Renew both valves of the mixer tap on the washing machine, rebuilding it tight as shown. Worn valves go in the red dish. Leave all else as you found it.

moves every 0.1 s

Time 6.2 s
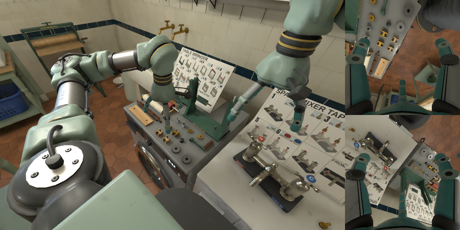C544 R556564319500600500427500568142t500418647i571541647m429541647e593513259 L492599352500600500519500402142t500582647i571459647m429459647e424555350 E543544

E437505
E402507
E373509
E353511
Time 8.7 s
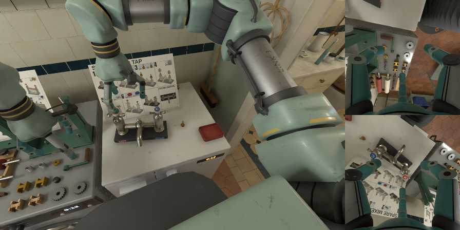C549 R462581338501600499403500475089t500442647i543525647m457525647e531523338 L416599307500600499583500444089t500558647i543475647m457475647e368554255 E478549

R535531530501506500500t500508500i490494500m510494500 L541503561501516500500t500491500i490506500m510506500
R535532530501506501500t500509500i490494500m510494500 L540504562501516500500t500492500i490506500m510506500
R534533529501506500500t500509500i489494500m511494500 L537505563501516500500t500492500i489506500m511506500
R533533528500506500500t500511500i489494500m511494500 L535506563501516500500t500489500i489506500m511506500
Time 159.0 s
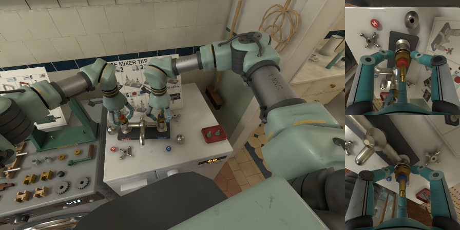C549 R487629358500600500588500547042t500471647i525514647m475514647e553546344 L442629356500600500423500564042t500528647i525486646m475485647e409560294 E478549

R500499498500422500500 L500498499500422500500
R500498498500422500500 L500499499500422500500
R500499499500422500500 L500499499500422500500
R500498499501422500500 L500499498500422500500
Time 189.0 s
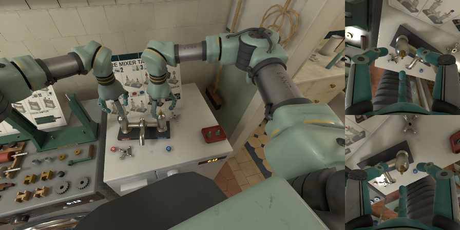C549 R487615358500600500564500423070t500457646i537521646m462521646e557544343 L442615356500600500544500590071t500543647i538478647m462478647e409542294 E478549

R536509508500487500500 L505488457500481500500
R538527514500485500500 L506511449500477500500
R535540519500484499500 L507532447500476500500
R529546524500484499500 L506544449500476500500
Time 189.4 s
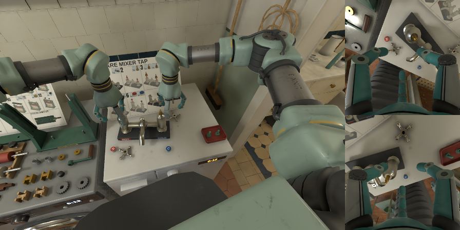C549 R499619362500600500575500434071t500457646i538522646m462521646e566546343 L444613342500600501522500598072t500544646i538478647m462478647e399542288 E478549

R523548528500484500500 L505552455499475500500
R517549530501484500500e500521500 L504556460499475499500e485547490
R512549532501484500500e487527502 L504560467499475499500
R507548532501484500500 L503561473500476499500
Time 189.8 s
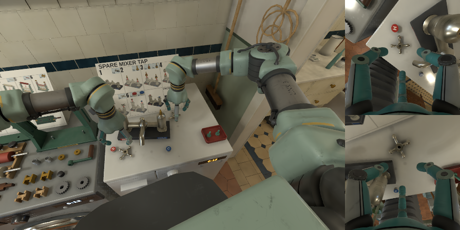C549 R506635371500600500586500448071t500456646i538522646m462521646e567554342 L446631328500600500495500600072t500544646i538478647m462478647e393555285 E478549

R502543528501485500500 L502558481500478500500
R500536521501488500500 L501550487500481500500
R499523512501492500500 L501533493
R500511505
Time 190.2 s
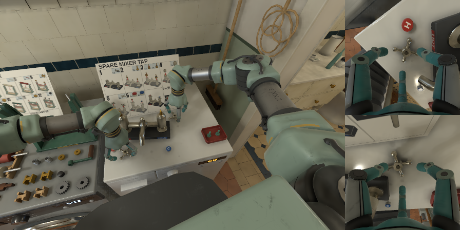C549 R506648380500600500592500461071t500456646i538522646m462521646e561562343 L447648323500600499473501596072t500544646i538478647m462478647e393568283 E478549

L500504498501498500500
hold
hold
hold
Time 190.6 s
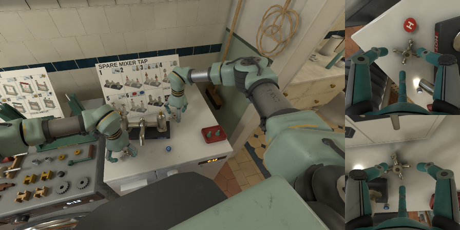C549 R506649380500600500593500463071t500456646i538522646m462521646e561563343 L447649323500600500471500596072t500544646i538478647m462478647e393570282 E478549

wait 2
R499506499t500504500i497498500m504498500 L500507499t500496500i496502500m503502500
R499512499500499500500i496498500 L500513499500499500500t500495500i496503500m504503500
R499516499t500505500m504498500 L500517499i496503500m504503500
R499513499t500504500i496498500m504498500 L500513499t500495500i495503500m504502500
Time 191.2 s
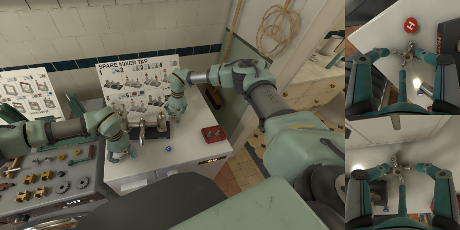C549 R506653381500600500593500463064t500460646i535520646m465520647e559565343 L447653323500600500470500596064t500539646i535480647m465480647e393572282 E478549

Rt500505500i496498500m504498500 L500507499t500495500i495503500m504502500
Rt500504500i496498500m504498500 Lt500495500i495503500m504502500
Rt500504500i496498500m504498500 L500500499t500496500i495503500m504502500
R500499498t500504500i496498500m501500500 Lt500496500i499500500m504502500
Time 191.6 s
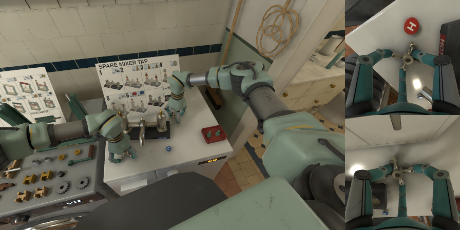C549 R506655381500600500593500463054t500466646i531518646m469518647e559566342 L447655323500600500470500595053t500533646i530483647m469482647e394573282 E478549

Rt500504500i501500500m499500500 Lt500496500m504503500
Rt500504500m499501500 Lt500499500i496502499m503502499
Rt500502499i496497499m505497499 Lt500494498i489507496m509505497
Rt500506498i489494497m511494497 Lt500490497i483510494m514508495
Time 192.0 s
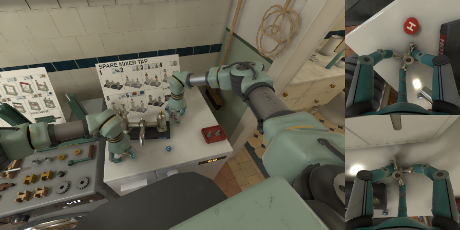C549 R506655381500600500593500463051t500469646i530517646m470517647e559567343 L447655324500600500470500595049t500532646i528484646m471483646e394573282 E478549

Rt500510497i484491495m516490495 Lt500488496i483510494m515509494
R500497498t500511497 L500498498i484509494
R500491498t500511496 L500492498i485509494
R500483498500498500500i486492495 L500483499500499500500
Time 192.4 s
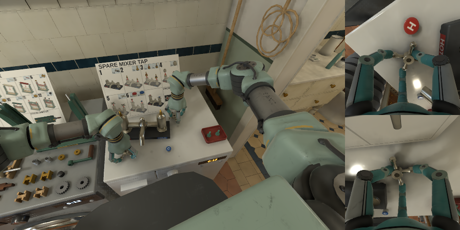C549 R506655380500600500593500463049t500469646i529516646m471516646e559566342 L447655323500600500470500595048t500532646i527484646m472484646e394573282 E478549

R500467498500489500500 L500467501500495500500
R499453497500479500500i486491495 L499453503500491500500
R497441495500470500500 L499441508500486500500
R494436492500465500500 L499436513500484500500
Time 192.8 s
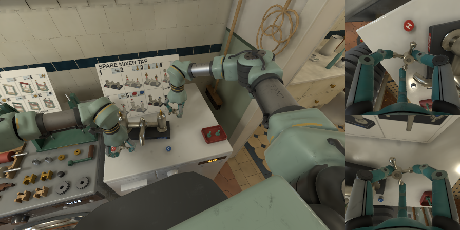C549 R506640380500600500599500485048t500470646i529516646m471516646e561558343 L446640325500600500461500592048t500532646i527484646m472484646e392566283 E478549

R491434488500462500500 L498435521500483500500
R488435484500462500500 L498436526500483500500
R484437479500461500500 L497439532500483500500
R479441475500462500500 L498442537500483500500
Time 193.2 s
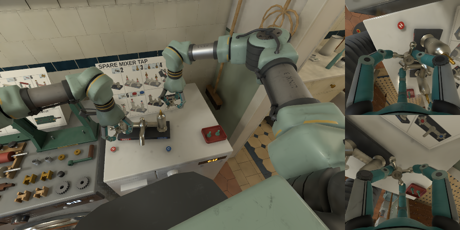C549 R502620375499600500596500528048t500470646i529516646m471516646e563544343 L446620334500600500444500583048t500532646i527484646m472484646e394554285 E478549

R474447468500461500500 L497447543500483500500
R470457464500462500500 L497454547500483500500
R470476463500464499500 L496475545500484500500
R473496467500469499500 L497496538500486500500
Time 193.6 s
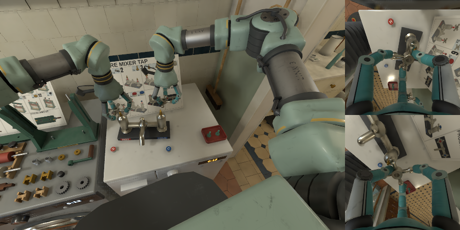C549 R492608365500600501576500565048t500470646i529516646m471516646e559534342 L445607349500600499429501571048t500532646i527484646m472484646e403545291 E478549

R482509477500479500500 L497510524
R490512487499489500500 L498512512
Rm513490495 L499507503i486510495m514508495
hold
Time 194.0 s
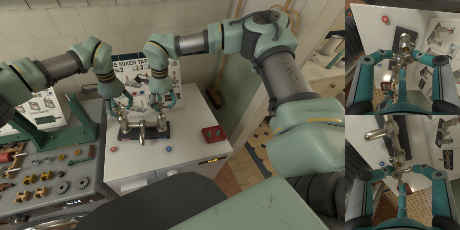C549 R489611360500600500567500575048t500469646i529516646m471516646e556535342 L444611354500600499426501567048t500532646i527485646m472484646e408547293 E478549

hold
Ri487491495m514491495 L500499498501499500500
hold
hold
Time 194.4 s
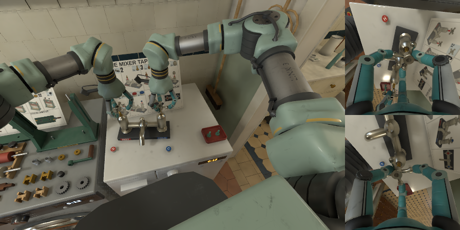C549 R489611360500600500567500575048t500469646i529516646m471516646e555535342 L445612354500600500425500566048t500532646i528485647m472484646e408547294 E478549

hold
R500499499500499500500t500518494i479486491m522487491 L500498498t500481493i478513490m521513491
R500499499500498500500t500522491i474483487m527484486 L501499497t500476490i472517485m527517486
R501501499t500523491i473483486m528483486 L501500496i471517485m527517486
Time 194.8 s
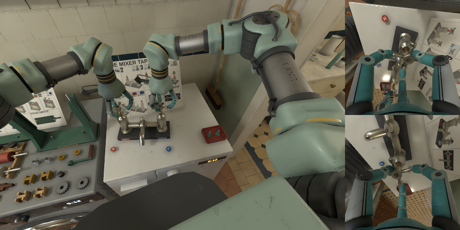C549 R489611361500600499566500575047t500469646i528515646m472515646e556535342 L445612354500600500425500566047t500531646i527485646m472484646e408547293 E478549

R500503499501498500500t500523490m527483486 L501502497
R500505499i473483486 L500504497i472517485
R500505498 L500506498
R500506498 L500506498
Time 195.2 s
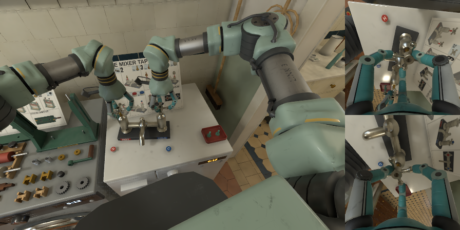C549 R489613361500600500565500576047t500469646i528515646m472515646e555536342 L445614354500600500425500566047t500531646i527485646m472484646e407548293 E478549

R500506498 L500506498
R500506498 L500506498
R500504499
R500502500 L500502499
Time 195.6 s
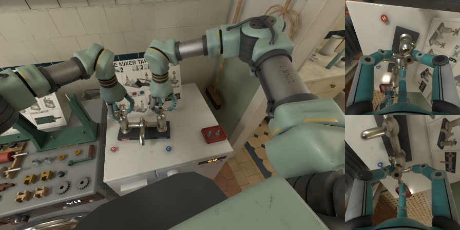C549 R489616361500600500565500576047t500469646i528515646m472515646e555538343 L445616354500600500425500566047t500531646i527485646m472484646e407550293 E478549

R499500499m526482486 L499500499
R498499498 L499499498
R499499497 L499499497
R500499496 L500499496
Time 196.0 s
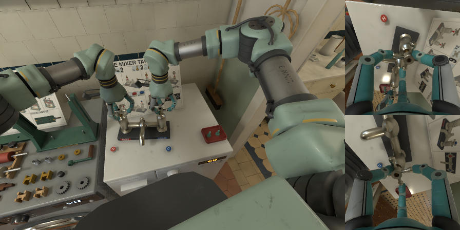C549 R489616361500600500565500576047t500469646i528515646m472515646e555538343 L445616354500600500425500566047t500531646i527485646m472484646e407550294 E478549

R501499497 L501500497
R502499498 L502499498
R501499499 L501499499t500476489i473518485m527517486
R500499499i474482486m526482486 L500499499
R499501499 L500501499
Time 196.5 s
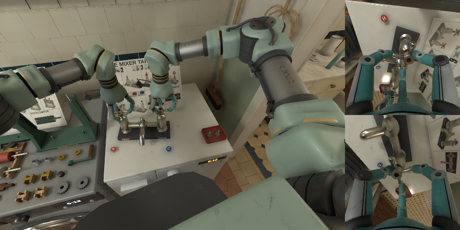C549 R490616361500600500565500576047t500469646i528515646m472515646e556538343 L445616354500600500425500566047t500531646i527485646m472484646e408550294 E478549

R499503499 L500504499
R500505499 L500506499
R500506498 L500506499
R500506498 L500506498
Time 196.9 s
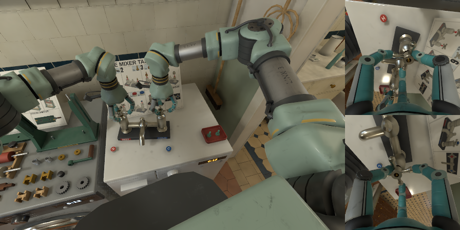C549 R489618361500600500565500576047t500469646i528515646m472515646e555539343 L445618354500600500425500566047t500531646i527485646m472484646e408552294 E478549

R500506498 L500506498
R500505498i474482486m525481486 L500506498
R500503499
hold
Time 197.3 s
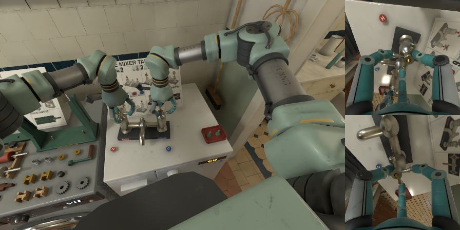C549 R489620361500600500565500576047t500469646i528515646m472515646e555541343 L445620354500600500425500566047t500531646i527485646m472484646e408553294 E478549

Lt500477490i473519485m526518486
R500499498
hold
R500500498t500519493i478484489m522484489 L500499499t500480492i477516488m523516489
Rt500508498i490493497m510493497 Lt500491497i490507496m510507496
R500500498500499500500t500499500i501500500m499500500 L500499499500499500500t500501500i501500500m500499500
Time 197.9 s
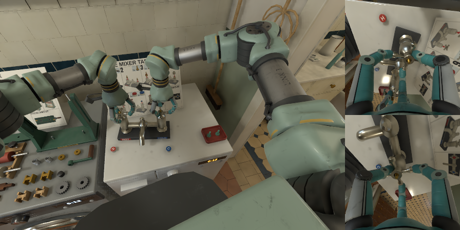C549 R489620361500600500565500576049t500468646i529515646m471515646e555541343 L445621354500600500425500566048t500532646i528485646m472484646e408553294 E478549

R500499498500498500500t500498500i501501500m498501500 Lt500502500i501499500m499499500
Rt500497500i502501500m498501500 L500499499500498500500t500503500i502499500m498499500
R500494499500498500500t500497500i503501500m497501500 L500494498t500503500i502499500m497499500
R500487499t500497500 L500488498t500503500i502499500m497499500
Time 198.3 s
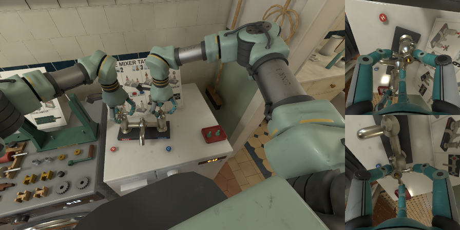C549 R489621361500600500563500577054t500465646i531517646m469516646e555541343 L445621354500600500424500565054t500535646i530483647m470482646e408553294 E478549

R500477499i502501500m498501500 L499478498t500501500
R500470498t500498500i501501500m499502500 L499470497t500501500i503498500
R501463492500497500500i501502500 L496464492500499500500m499499500
R502459485500492500500 L493462486500497500500t500501501
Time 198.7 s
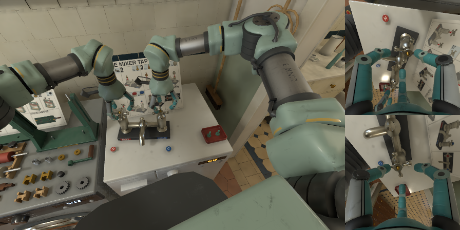C549 R490611360500600500562500579060t500462646i533518646m467518646e556536342 L444611353500600500424500565059t500537646i533481647m468481646e407548293 E478549

R506466469500488500500t500499500i500501500m500501500 L485475474500496500500t500501501
R509478453500485500500 L478492464500495500500
R512499443500484499500 L475514459500495500500t500501500
R512517441500484499500 L476530460500495500500
